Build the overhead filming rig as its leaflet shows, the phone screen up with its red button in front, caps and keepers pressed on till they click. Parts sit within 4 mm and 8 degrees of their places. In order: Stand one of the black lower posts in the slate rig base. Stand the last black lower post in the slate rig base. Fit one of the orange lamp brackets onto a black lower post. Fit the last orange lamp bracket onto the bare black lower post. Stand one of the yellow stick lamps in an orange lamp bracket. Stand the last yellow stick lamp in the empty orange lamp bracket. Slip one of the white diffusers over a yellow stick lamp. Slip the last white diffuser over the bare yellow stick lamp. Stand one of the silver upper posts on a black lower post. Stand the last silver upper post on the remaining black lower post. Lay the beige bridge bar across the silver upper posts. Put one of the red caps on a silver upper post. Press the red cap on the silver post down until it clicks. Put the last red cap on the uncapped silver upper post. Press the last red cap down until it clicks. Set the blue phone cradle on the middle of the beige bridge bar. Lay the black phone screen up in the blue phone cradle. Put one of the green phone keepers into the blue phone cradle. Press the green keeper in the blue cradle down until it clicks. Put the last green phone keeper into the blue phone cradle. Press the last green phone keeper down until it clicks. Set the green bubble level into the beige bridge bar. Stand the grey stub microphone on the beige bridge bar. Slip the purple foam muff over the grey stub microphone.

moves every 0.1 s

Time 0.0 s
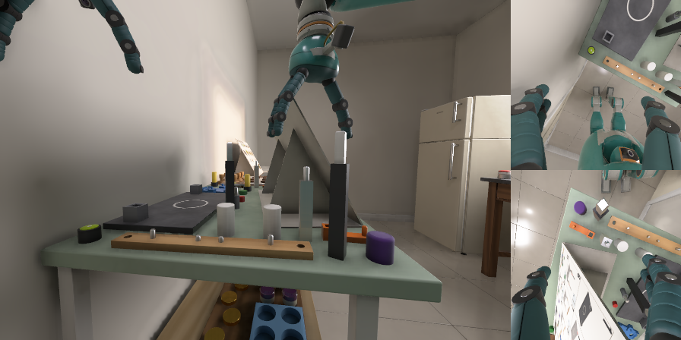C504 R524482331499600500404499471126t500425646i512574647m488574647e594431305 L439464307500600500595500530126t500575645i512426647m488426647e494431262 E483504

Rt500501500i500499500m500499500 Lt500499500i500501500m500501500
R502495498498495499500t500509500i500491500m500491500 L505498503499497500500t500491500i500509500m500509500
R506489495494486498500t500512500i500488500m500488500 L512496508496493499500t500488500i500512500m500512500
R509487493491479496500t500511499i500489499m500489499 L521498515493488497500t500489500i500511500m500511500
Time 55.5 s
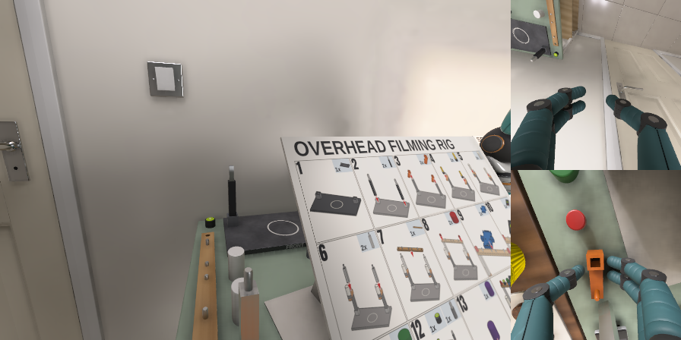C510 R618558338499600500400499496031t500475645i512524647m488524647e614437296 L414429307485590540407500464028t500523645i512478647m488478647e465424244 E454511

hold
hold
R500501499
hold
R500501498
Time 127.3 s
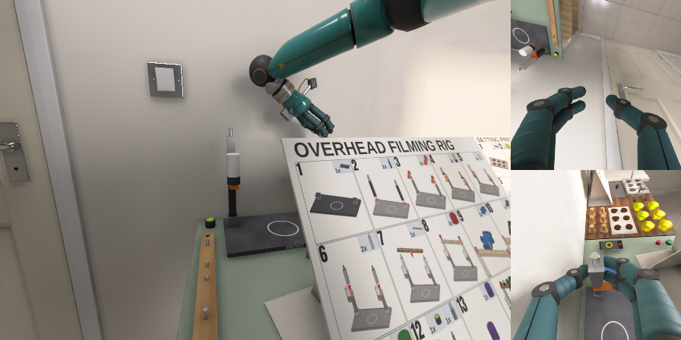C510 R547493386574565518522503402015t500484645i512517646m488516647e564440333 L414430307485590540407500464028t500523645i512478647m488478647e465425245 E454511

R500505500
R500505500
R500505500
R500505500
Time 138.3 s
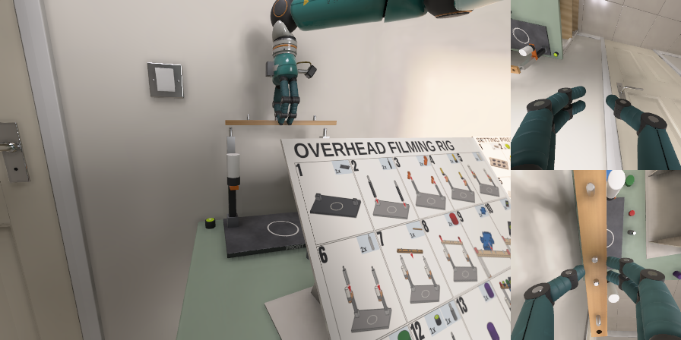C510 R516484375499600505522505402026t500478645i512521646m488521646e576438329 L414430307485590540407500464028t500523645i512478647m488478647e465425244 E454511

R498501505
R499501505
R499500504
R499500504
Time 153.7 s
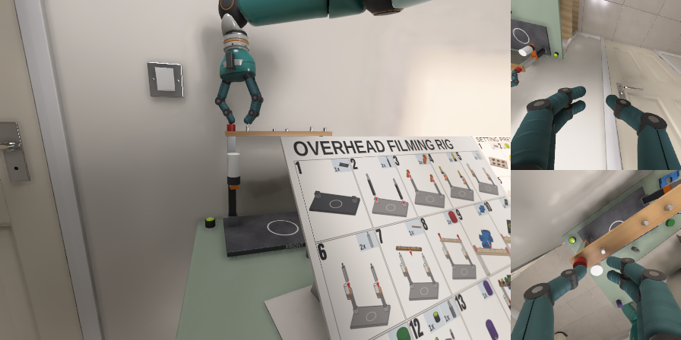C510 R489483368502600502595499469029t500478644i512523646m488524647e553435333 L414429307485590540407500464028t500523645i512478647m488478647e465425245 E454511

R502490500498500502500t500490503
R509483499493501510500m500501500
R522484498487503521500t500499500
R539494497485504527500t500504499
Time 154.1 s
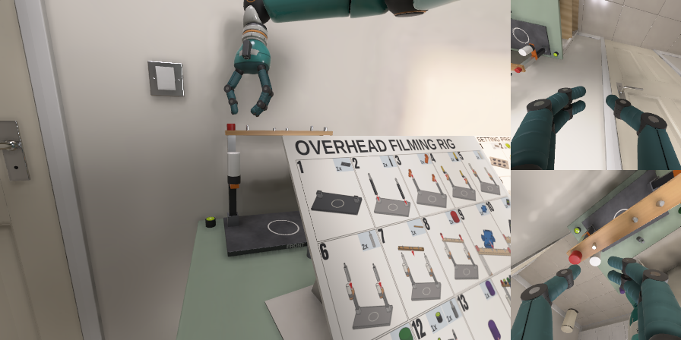C510 R495477367481598490593515466038t500470647i512525646m488525647e563436332 L414429307485590540407500464028t500523645i512478647m488478647e465424245 E454511

R552501496486505529500
R558505494489507524500
R560509492494508515500
R560512491499508506500
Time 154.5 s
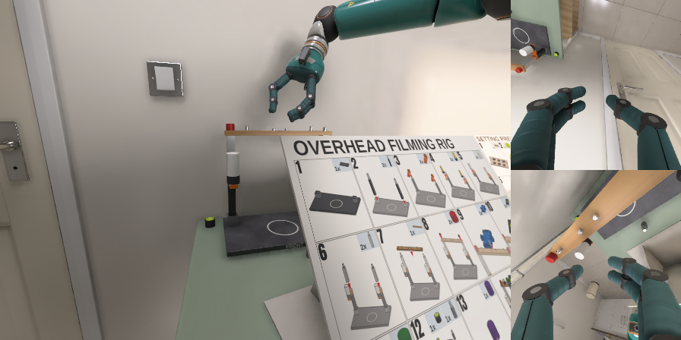C510 R519480364452586483581536454035t500473646i512525646m488525647e593443322 L414429307485590540407500464028t500523645i512478647m488478647e465424244 E454511

R559514492501509499500
R558516493502509495500
R558518493503509491500e531509469
R557520493502509487500
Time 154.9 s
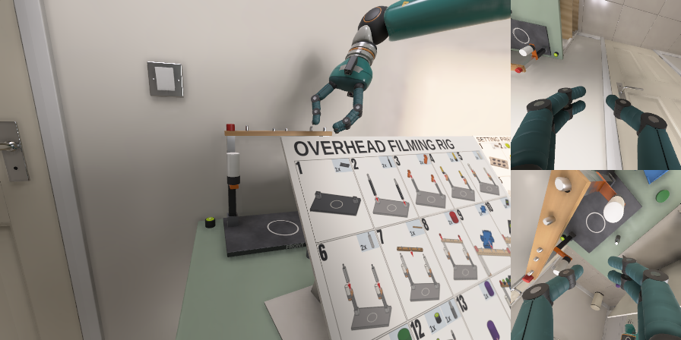C510 R544487361458590493577532444035t500473646i512525646m488525647e610446307 L414429307485590540407500464028t500523645i512478647m488478647e465424244 E454511

R554522495500509484500
R553525496495509480500
R551527498490509477500
R549532500485508474500
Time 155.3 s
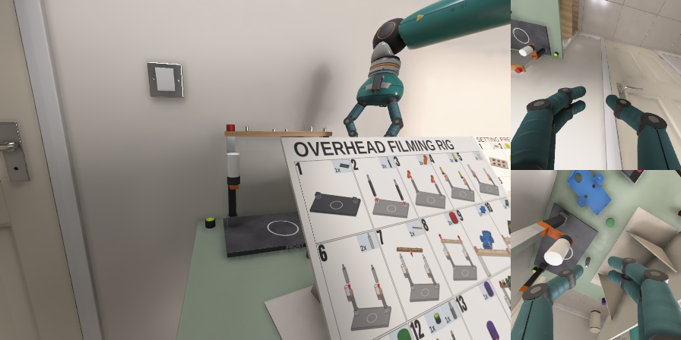C510 R568499360485598487574502432035t500473646i512525646m488525647e614445302 L414429307485590540407500464028t500523645i512478647m488478647e465425245 E454511

R547537500480508472500
R545540497477507475500t500501500
R543541493476506481500
R543541487479506491500
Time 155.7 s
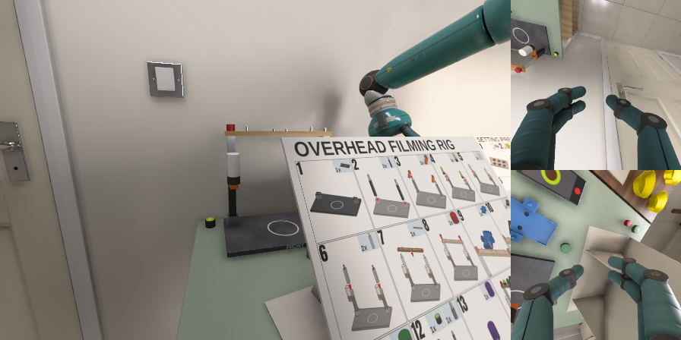C510 R587516357512588455561457433034t500474646i512525646m488525647e604445313 L414429307485590540407500464028t500523645i512478647m488478647e465424244 E454511

R543540480484506501500
R544537474490506509500
R542535470494506515500
R541533467500507517500
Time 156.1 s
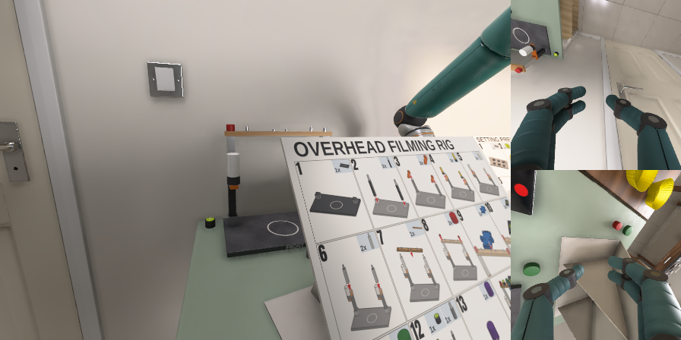C510 R605532345494581442562457434034t500474646i512525646m488525647e603447315 L414429307485590540407500464028t500523645i512478647m488478647e465424244 E454511

R539531465505507516500
R535528464511507511500
R529525465517507504500e517479470
R522521467522507495500
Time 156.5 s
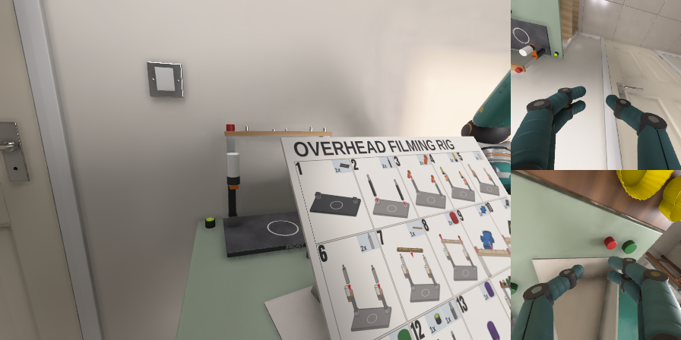C510 R619545331479589460558478421034t500474646i512525646m488525647e609443307 L414429307485590540407500464028t500523645i512478647m488478647e465425244 E454511

R515517470526507487500
R508515476527507483500
R503513484523506484500
R499510491516504489500
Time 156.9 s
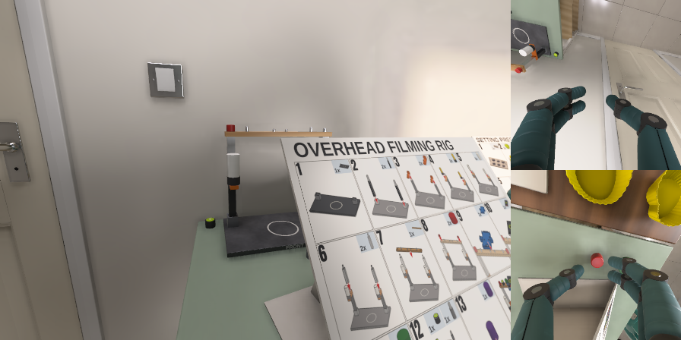C510 R623551322498600494547496412034t500474646i512525646m488525647e612429291 L414429307485590540407500464028t500523645i512478647m488478647e465425245 E454511

hold
hold
hold
hold
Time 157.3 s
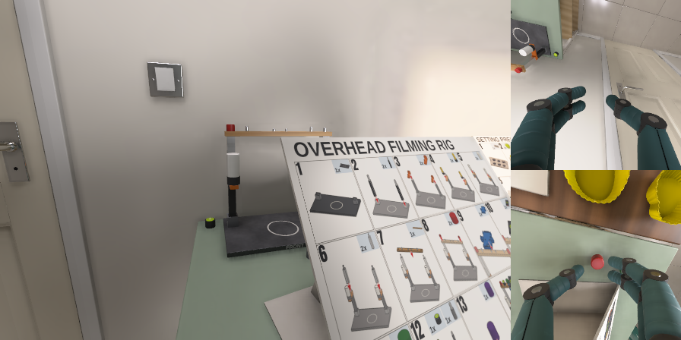C510 R623552322500600498546498411034t500474646i512525646m488525647e611427291 L414429307485590540407500464028t500523645i512478647m488478647e465425244 E454511

R500507500
R501513500501500500500
R501514500
R501511500
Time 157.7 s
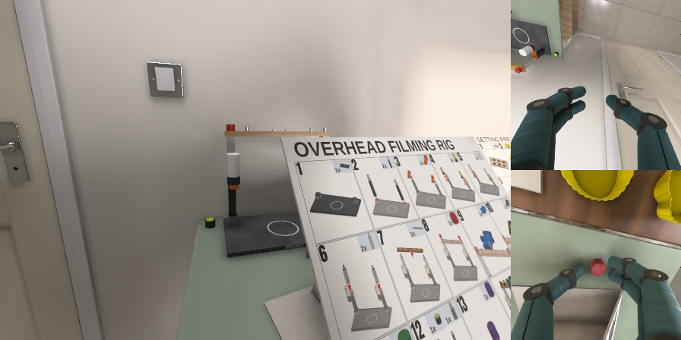C510 R623557322500600499546499411034t500474646i512525646m488525647e611430293 L414429307485590540407500464028t500523645i512478647m488478647e465425244 E454511

R500506500
hold
hold
Rt500505500i500497501m500496500
Rt500511500i500489501m500489500
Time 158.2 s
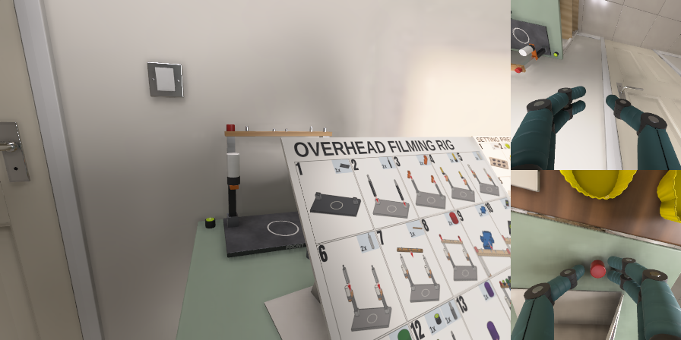C510 R623558322500600499546499411029t500477646i512524647m488523647e611431294 L414429307485590540407500464028t500523645i512478647m488478647e465425244 E454511

Rt500503499i500499500m500498500
Rt500508497i500494498m500494498
Rt500502500i500497500m500498500
Rt500506499i500494499m500495499
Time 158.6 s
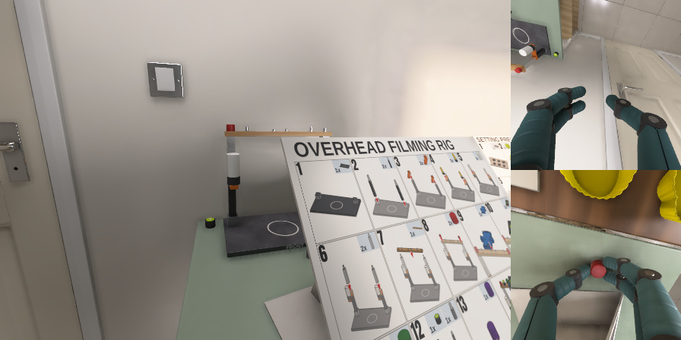C510 R623558322500600499546499411017t500484645i512517646m488517646e611431294 L414429307485590540407500464028t500523645i512478647m488478647e465425244 E454511

Rt500509497i500492498m500492498
hold
R500499500499500500500t500508497i500493498m500493498
R500490503496500503500t500508497i500493498
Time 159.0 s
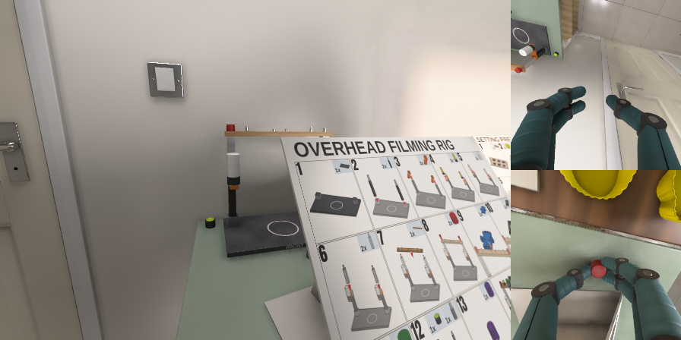C510 R623557322500600497546498411013t500485644i512516646m488515646e611431294 L414429307485590540407500464028t500523645i512478647m488478647e465425244 E454511

R499480507492500507500m500493498
R495474517486500512500t500509497i500493498e502506503
R488472529481500515500t500510496i500492497m500492497
R478471541483500511500t500511496i500491497m500491497
